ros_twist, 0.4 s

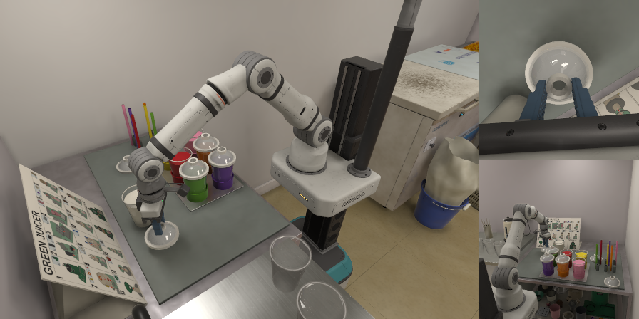R 688 50 91, 0 0 -100, 50 87 0, 31. Base. Camera 803 656 757, -43 -68 -59, -84 54 1

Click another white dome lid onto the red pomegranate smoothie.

twist: {linear: {x: -0.127, y: -0.096, z: 0.160}, angular: {x: 0.00, y: 0.00, z: 0.00}}
gripper: {position: 0.030}
cmd_vel: {linear: {x: 0.000, y: 0.000}, angular: {z: 0.000}}
